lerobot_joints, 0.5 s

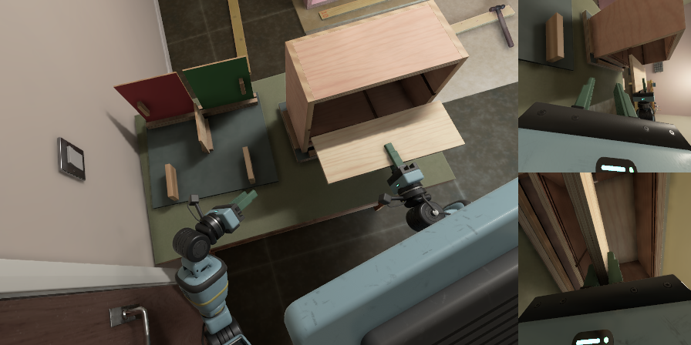R joints 46 47 -54 128 -36 -61 -11, 530 -201 203, 100 5 -1, 1 0 100, 12. L joints 37 24 7 115 74 -82 20, 512 221 210, 49 -76 -42, -29 -60 75, 36. Torso joints 454. Base. Camera 280 173 1024, 34 0 -94, -27 -96 -9
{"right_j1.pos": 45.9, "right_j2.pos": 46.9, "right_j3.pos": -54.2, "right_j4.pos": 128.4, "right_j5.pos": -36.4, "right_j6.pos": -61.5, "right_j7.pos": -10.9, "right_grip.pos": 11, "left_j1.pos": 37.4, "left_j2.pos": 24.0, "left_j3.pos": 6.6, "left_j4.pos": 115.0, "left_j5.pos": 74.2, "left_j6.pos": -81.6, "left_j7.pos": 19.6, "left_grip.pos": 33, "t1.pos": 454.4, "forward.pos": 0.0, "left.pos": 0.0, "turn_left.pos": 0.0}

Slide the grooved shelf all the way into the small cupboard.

{"right_j1.pos": 46.3, "right_j2.pos": 46.4, "right_j3.pos": -54.0, "right_j4.pos": 127.3, "right_j5.pos": -36.8, "right_j6.pos": -60.7, "right_j7.pos": -10.8, "right_grip.pos": 0, "left_j1.pos": 37.3, "left_j2.pos": 24.0, "left_j3.pos": 6.7, "left_j4.pos": 115.0, "left_j5.pos": 74.2, "left_j6.pos": -81.6, "left_j7.pos": 19.6, "left_grip.pos": 33, "t1.pos": 454.5, "forward.pos": 0.1, "left.pos": 0.1, "turn_left.pos": 0.0}
